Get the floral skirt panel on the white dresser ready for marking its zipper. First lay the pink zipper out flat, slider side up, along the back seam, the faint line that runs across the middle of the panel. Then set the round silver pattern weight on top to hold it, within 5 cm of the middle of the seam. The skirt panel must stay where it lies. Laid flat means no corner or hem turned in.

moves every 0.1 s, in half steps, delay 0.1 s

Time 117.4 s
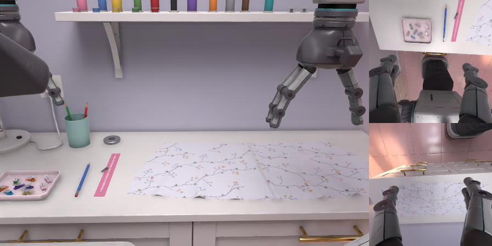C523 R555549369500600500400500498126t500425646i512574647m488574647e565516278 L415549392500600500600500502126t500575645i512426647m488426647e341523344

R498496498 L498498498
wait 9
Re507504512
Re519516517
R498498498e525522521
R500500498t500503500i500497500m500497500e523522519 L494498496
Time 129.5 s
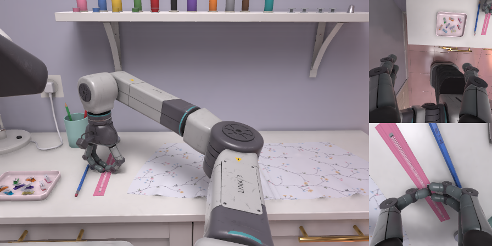C523 R443612426498600500407498538002t500488630i512506630m488508631e521570374 L373548370500598517600500502126t500575645i512426647m488426647e306541318

R502488496
hold
hold
R502496498
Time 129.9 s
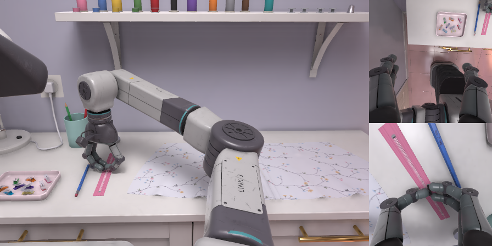C523 R443611426498600500407498538001t500489630i512506630m488509632e521569374 L373548370500598517600500502126t500575645i512426647m488426647e306541318

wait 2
R502494500500498500500
R502490504500496500500
R504490508500492500500
R504494508500486500500
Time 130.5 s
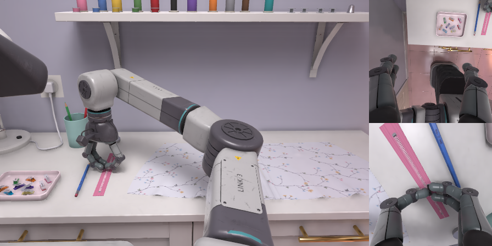C523 R443610427498600500407498536001t500489630i512506630m488509632e521569374 L373548370500598517600500502126t500575645i512426647m488426647e306541318

R504498508502480500500
R503498510502476500500
R505498514500474500500
R505498514500472500500
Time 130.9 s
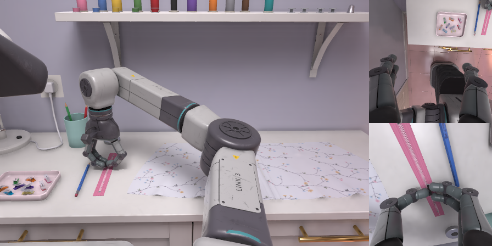C523 R443609429498600501403498523001t500489630i512506630m488509632e520568374 L373548370500598517600500502126t500575645i512426647m488426647e306541318

R503496512500474500500
R501496510500478500500
R504500508500482500500
R504506506502486500500
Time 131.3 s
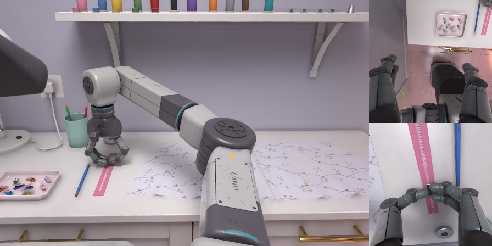C523 R444609432498600500400498504001t500489630i512506630m488509632e517568375 L373548370500598517600500502126t500575645i512426647m488426647e306541318

R504508502
R502506498500498500500
hold
hold
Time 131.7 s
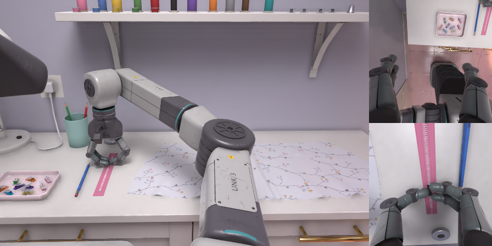C523 R444611434499600500400499498001t500489630i512506630m488509632e517569375 L373548370500598517600500502126t500575645i512426647m488426647e306541318

hold
Rt500502499m500497499
Rt500501500i500499500m500499500
Rt500499500i500501500m500501500
Rt500498500i500502500m500502500
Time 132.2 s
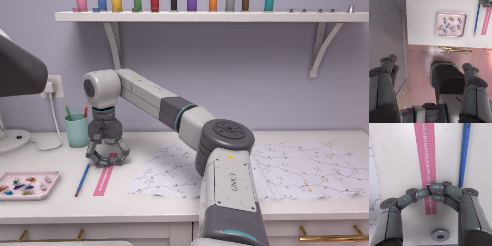C523 R444611433499600500400499498002t500489630i512506630m488508632e517569375 L373548370500598517600500502126t500575645i512426647m488426647e306541318

Rt500497500i500503500m500503500
Rt500495500i500507500m500506500
Ri500508500m500506499
Rt500498499
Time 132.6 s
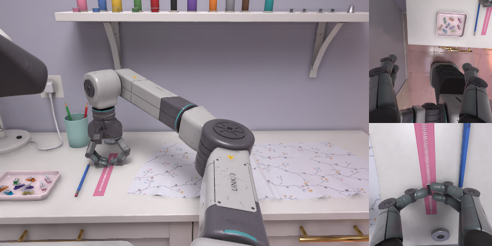C523 R444611434499600500400499498007t500486630i512509630m488511632e517569375 L373548370500598517600500502126t500575645i512426647m488426647e306541318

Rm500502499
hold
R502496498
R502488498
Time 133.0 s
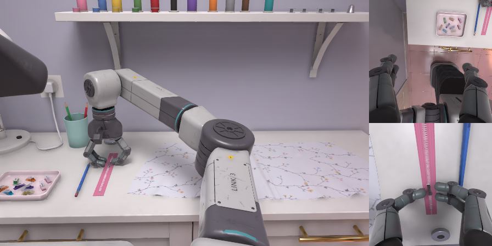C523 R444611434499600500400499498014t500484629i512515630m488515631e517569375 L373548370500598517600500502126t500575645i512426647m488426647e306541318

R502478494
R503470480
R504468462
R505476436
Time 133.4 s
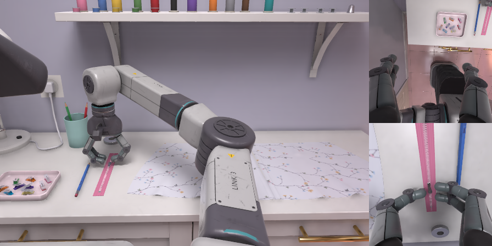C523 R444608432499600500400499498014t500484629i512515630m488515631e518567375 L373548370500598517600500502126t500575645i512426647m488426647e306541318

R506488414
R509492402
R509492406498500502500
R506492418e535498490
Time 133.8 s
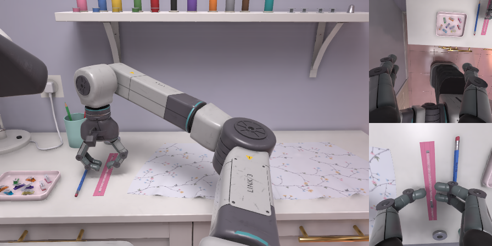C523 R445605416499600501400499498014t500484629i512515630m488515631e527568373 L373548370500598517600500502126t500575645i512426647m488426647e306541318

R505494434e527482489
R504494452e516484493
R503496470
R503498486
